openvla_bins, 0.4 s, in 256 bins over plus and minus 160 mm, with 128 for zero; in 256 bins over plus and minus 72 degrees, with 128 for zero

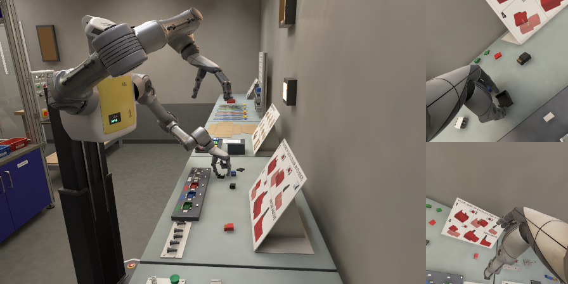R -8 -167 1010, 2 95 30, 95 7 -31, 104, tips 9 -10 133, 25 112 135, 7 113 135, -11 113 131. L 49 166 1499, 6 95 29, -97 0 22, 25, tips 14 -22 134, 17 -79 136, 7 -47 80, -11 -44 71. Base. Camera 1475, -3 -95 -30

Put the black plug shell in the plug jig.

128 128 128 128 128 128 255 128 128 128 128 128 128 128 128 128 128 128 128 128 128 128 128 128 128 36 129 123 128 128 135 127 128 128 128 128 128 128 128 128 128
